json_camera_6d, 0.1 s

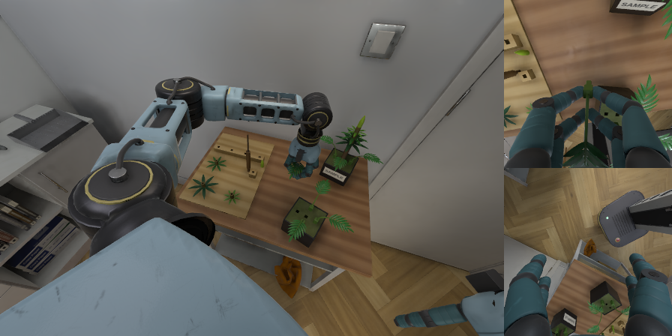R 306 245 302, 0 64 77, -98 15 -13, 112, tips 19 -66 131, 19 66 131, -19 66 131, -19 -66 131. L 149 11 621, 0 64 77, 84 41 -35, 6, tips 18 11 130, 19 -11 130, -19 -4 130, -19 5 130. Base. Head 49 50. Camera 638, 0 -65 -76
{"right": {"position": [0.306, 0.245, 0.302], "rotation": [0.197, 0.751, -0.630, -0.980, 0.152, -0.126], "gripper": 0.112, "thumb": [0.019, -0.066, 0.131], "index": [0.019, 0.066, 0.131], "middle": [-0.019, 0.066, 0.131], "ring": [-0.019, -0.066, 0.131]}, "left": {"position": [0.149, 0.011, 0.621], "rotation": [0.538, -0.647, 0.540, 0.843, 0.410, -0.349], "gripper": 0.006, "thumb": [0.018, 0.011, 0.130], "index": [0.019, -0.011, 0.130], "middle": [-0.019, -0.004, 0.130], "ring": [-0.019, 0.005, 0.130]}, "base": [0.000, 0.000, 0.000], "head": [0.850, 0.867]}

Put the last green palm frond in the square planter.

{"right": {"position": [0.306, 0.245, 0.302], "rotation": [0.197, 0.751, -0.630, -0.980, 0.152, -0.126], "gripper": 0.112, "thumb": [0.019, -0.066, 0.131], "index": [0.019, 0.066, 0.131], "middle": [-0.019, 0.066, 0.131], "ring": [-0.019, -0.066, 0.131]}, "left": {"position": [0.143, 0.033, 0.596], "rotation": [0.918, -0.299, 0.262, 0.397, 0.700, -0.594], "gripper": 0.000, "thumb": [0.018, -0.016, 0.114], "index": [0.018, 0.030, 0.098], "middle": [-0.019, 0.032, 0.097], "ring": [-0.019, -0.033, 0.097]}, "base": [0.000, 0.000, 0.000], "head": [0.850, 0.867]}
